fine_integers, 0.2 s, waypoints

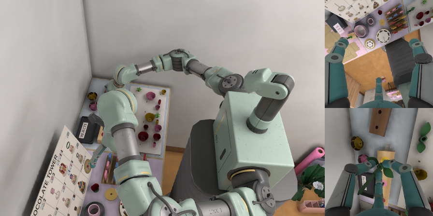R 566 -468 116, 29 -20 -93, -79 50 -36, 20, tips 0 -18 147, 16 9 147, -16 9 147. L 446 99 519, 0 0 -100, 0 -100 0, 142, tips 0 82 147, 71 -41 147, -71 -41 147. Base. Camera 381 515 1291, -6 -62 -78, -99 -4 11
56620,-46821,11603,-14131,25753,-4797,2027,0,-1766,14672,1564,923,14692,-1604,937,14678,44626,9883,51939,-31407,-41,46,14210,0,8200,14657,7110,-4104,14653,-7108,-4104,14653,0,0,0

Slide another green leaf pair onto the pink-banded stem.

56593,-47017,16494,-14181,25714,-4844,2071,0,-1707,14685,1628,964,14709,-1656,983,14688,44609,9910,51975,-31419,-44,29,14210,0,8201,14656,7110,-4104,14652,-7108,-4105,14653,-4,13,-3
